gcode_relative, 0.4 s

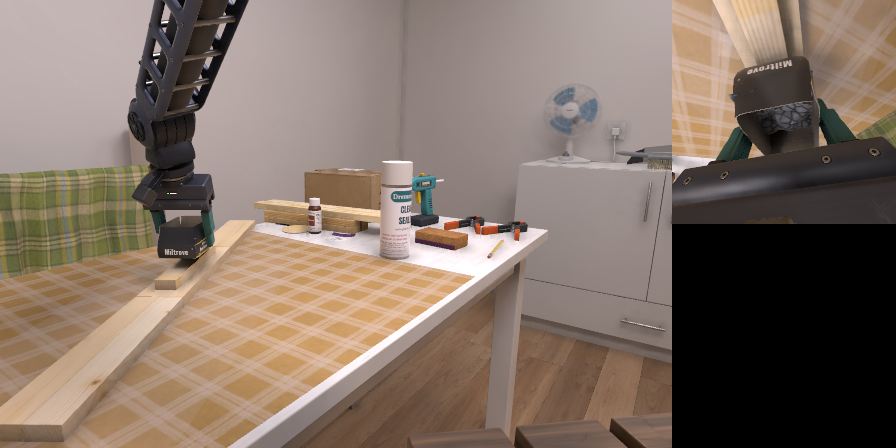R 885 526 76, 33 -5 -94, 14 99 0, 71. Camera 61 359 274, 97 -13 -21, -13 -99 0

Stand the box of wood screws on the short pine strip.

G91 G1 X0.3 Y0.4 Z-14.9 A0.0 B0.0 C0.0 S65.5
